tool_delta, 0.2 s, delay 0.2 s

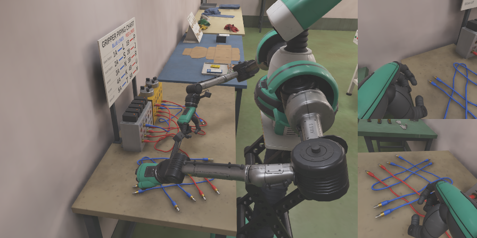R 65 719 1009, 32 91 -27, -73 5 -69, 13, tips 17 28 107, 18 67 108, 6 44 74, -10 40 66, -21 39 59. L -84 638 655, 10 87 49, 98 1 -21, 13, tips 18 -27 106, 17 -67 108, 6 -43 74, -10 -40 66, -22 -39 59. Base. Camera 818, 0 53 85, 100 0 0

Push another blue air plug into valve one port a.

R533499526518492448499t500500500i500500500m500500500r500500500l500500500 L500500500500500500501t500500500i500500500m500500500r500500500l500500500 B500500500
